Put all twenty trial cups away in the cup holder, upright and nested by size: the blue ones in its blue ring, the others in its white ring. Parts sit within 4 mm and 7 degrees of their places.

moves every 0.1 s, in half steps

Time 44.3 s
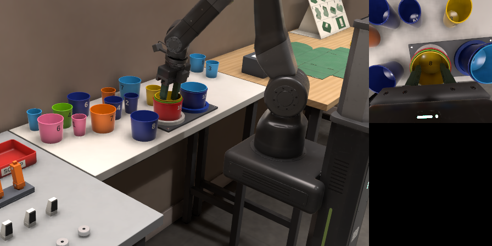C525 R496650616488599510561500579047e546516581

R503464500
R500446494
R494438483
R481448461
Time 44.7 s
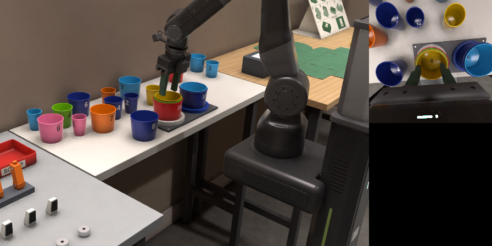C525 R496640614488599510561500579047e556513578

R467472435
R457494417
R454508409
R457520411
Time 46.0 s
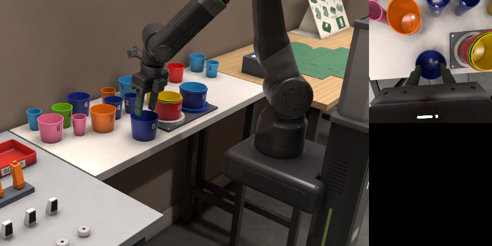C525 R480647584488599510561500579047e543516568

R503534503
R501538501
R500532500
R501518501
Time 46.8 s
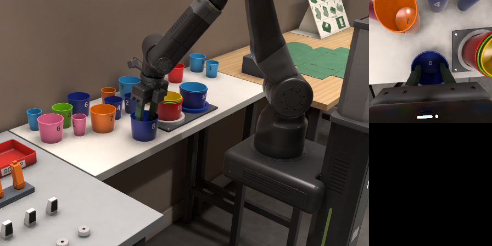C525 R480655585488599510561500579047e536519567

hold
hold
hold
hold
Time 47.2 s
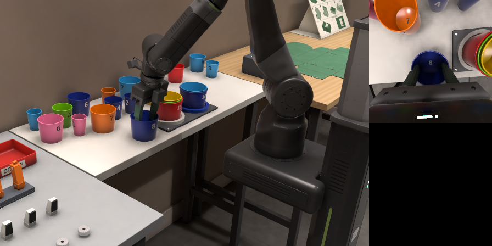C525 R480655585488599510561500579056e536519567

R501500501
R501488501
R501466501
R504440504
R506420508
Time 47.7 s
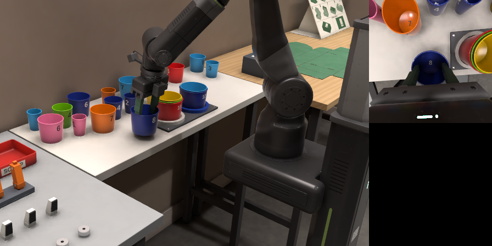C525 R480648585488599510561500579056e543517568

R515414522
R529418543
R541436565
R550460579
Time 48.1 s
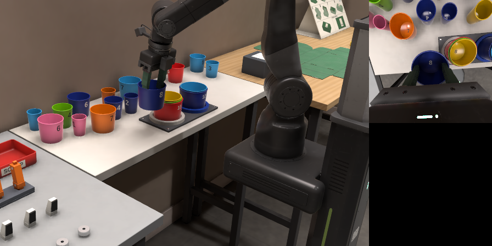C525 R486631594488599509561500579056e560512572

R555482585
R556494590
R558500591
R559502589
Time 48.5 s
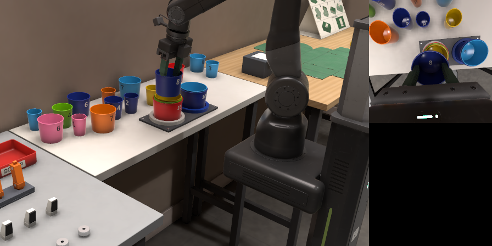C525 R498628613487599509561501579056e568511575

R559502589
R558504591
R555504588
R549506580
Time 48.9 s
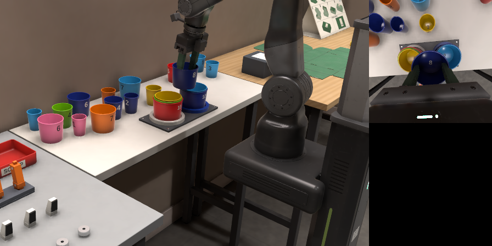C525 R510629632487599509561501579056e569511578

R541508565
R530508547
R518506528
R508504512
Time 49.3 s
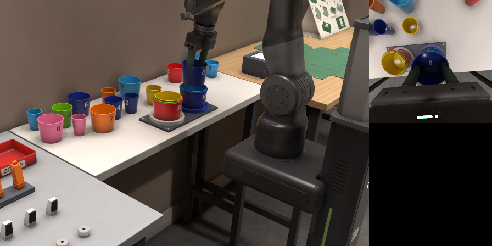C525 R517630642488599509561500579056e567511582

hold
hold
hold
hold
R501514499
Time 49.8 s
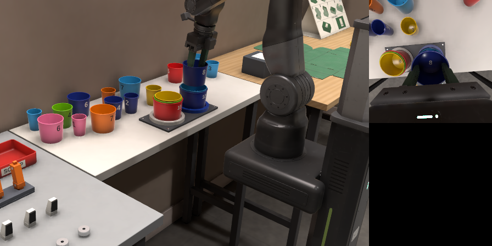C525 R517631643488599510561500579056e567511582

R501530499
R501542499
R501550499
R501554499
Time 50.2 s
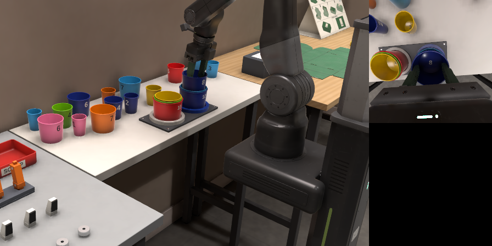C525 R518641643488599509561500579056e561513587

R500554500
R501546499
R501534499
R501518499
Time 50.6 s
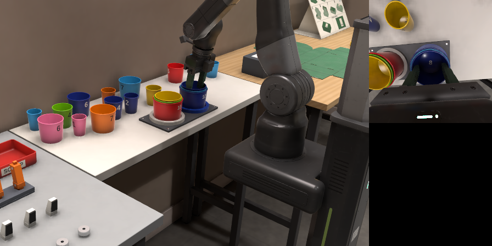C525 R517650643488599509561500579056e554515593

hold
hold
R501500499500500500497
hold
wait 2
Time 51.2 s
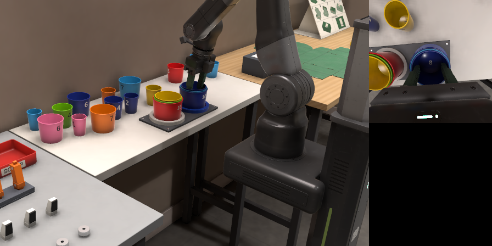C525 R518650642488599510561500579053e553516593

R500500500500500500497
hold
R500500500500500500497
hold
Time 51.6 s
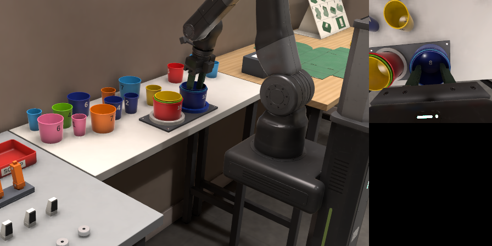C525 R517650643488599510561500579047e553516593

R501498499500500500497
hold
R501496499500500500497
R500478500
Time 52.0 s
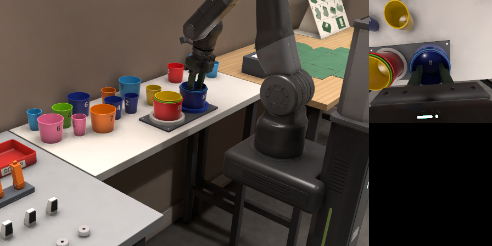C525 R518650643488599509561500579041e553516593

R497454500
R489440503
R475440507
R445460515
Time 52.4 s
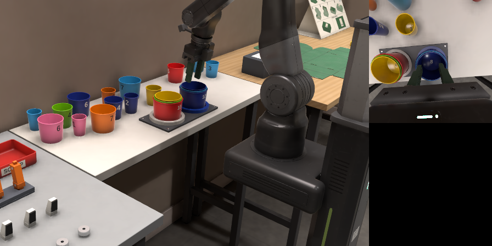C525 R515638643488599510561500579041e560513587

R419482523
R405498530
R401502531
R399506530
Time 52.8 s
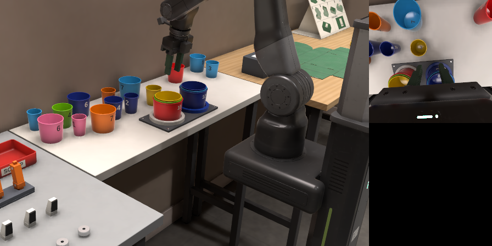C525 R495637650488599509561500579041e548517593

R399508530
R399510530
R402516530
R412524525
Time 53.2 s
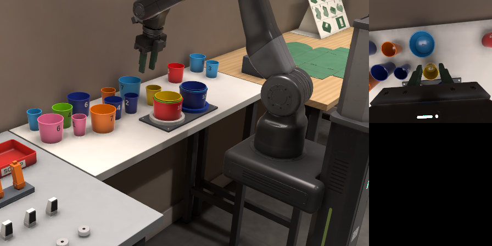C525 R473639656489599509561500579041e533525600

R426528522
R452530513
R475530507
R490518502
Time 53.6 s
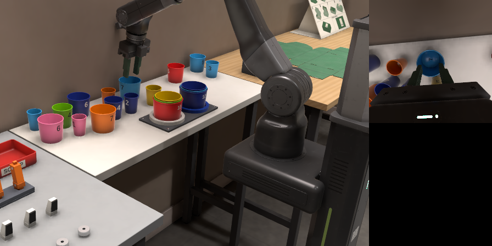C525 R461646660488599509561500579041e523532604

hold
hold
hold
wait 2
R503498500
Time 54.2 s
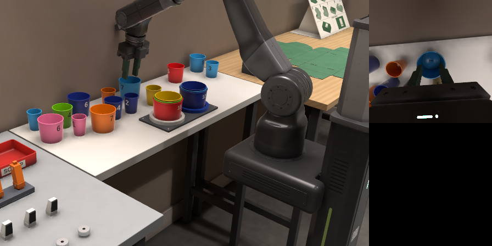C525 R461647660488599509561500579041e522533604

R504498498
hold
hold
hold
R501516501
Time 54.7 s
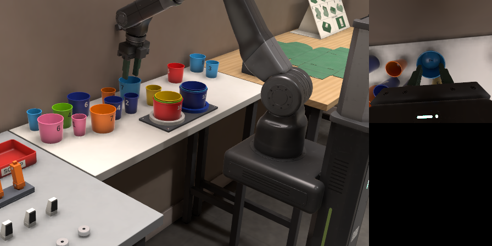C525 R461647660488599510561500579041e522533604

R501534501
R501538501
R501530499
R501516499
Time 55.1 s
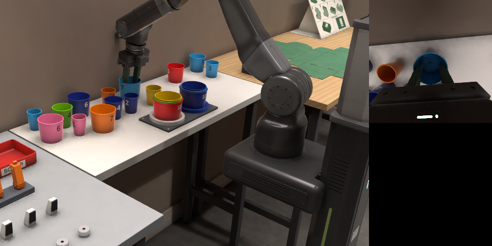C525 R461655660488599509561500579041e519536606

hold
hold
R503498500500500500512
hold
hold
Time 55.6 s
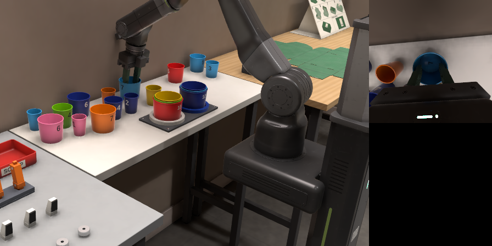C525 R461655660488599509561500579050e519536607

hold
R501496499
R503478497
R506454497
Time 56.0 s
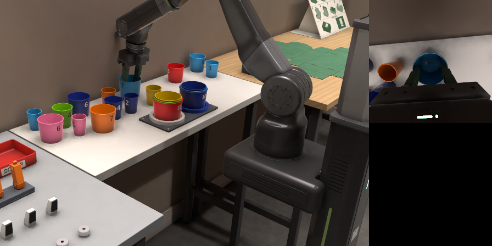C525 R461652660488599509561500579050e520535606

R515430495
R529420492
R549420485
R568432479
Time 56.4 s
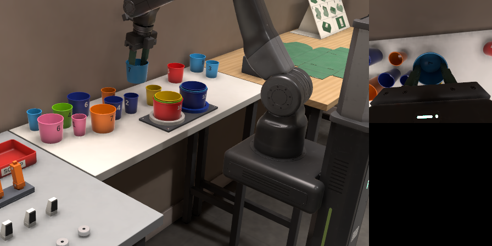C525 R469636658488599510561500579050e530527601

R585450475
R594468472500500500500
R598484470
R599494469
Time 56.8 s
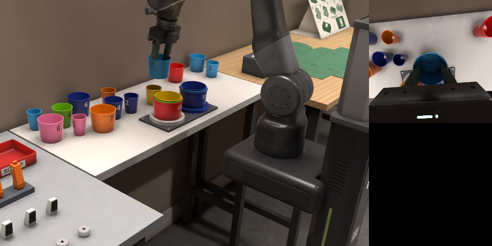C525 R489630651487599510561500579050e547517593

R601498467
R599498469
R591498472
R580500475
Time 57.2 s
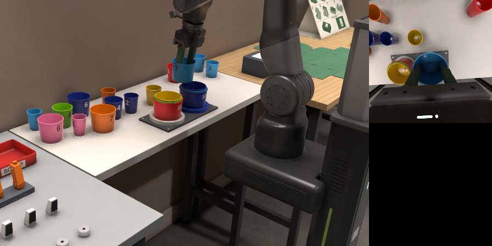C525 R510630645487599510561500579050e561513586

R561500480
R543500485
R522500493
hold
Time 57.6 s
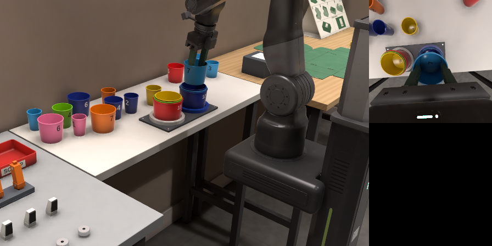C525 R518630643487599510561500579050e568511582

hold
hold
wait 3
R499500499
hold
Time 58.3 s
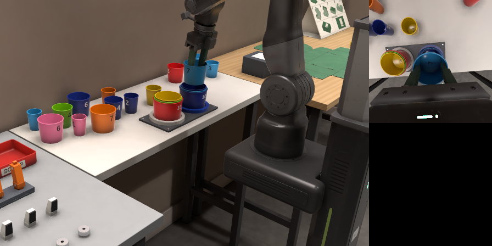C525 R517630643488599510561500579050e567511582

hold
hold
R501514499
R501530499
R500540500
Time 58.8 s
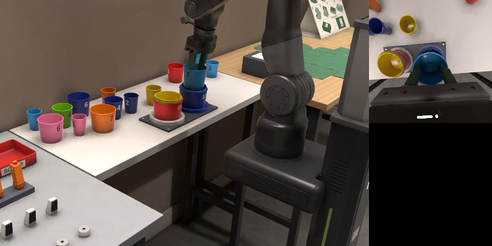C525 R517634642488599510561500579050e565512583

R500546500
R501552499
R501554499
R500546500
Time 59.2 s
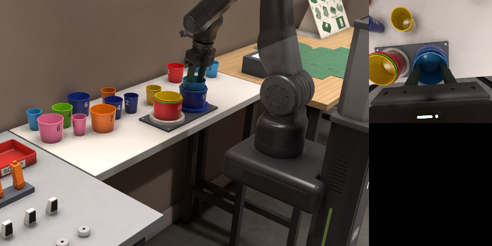C525 R517646643488599509561500579050e557514590

R500534500
R501516499
hold
hold
